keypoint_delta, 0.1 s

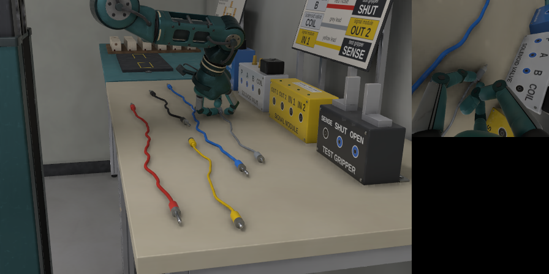R 42 308 1275, 22 75 63, 85 -47 26, 21, tips 0 -17 145, -19 -11 99, -16 9 152. Base. Camera 1145, 0 29 96, 100 -1 0

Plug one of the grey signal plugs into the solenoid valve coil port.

R499502500503497501495502499t500508501i500500500m502499500 B500500500
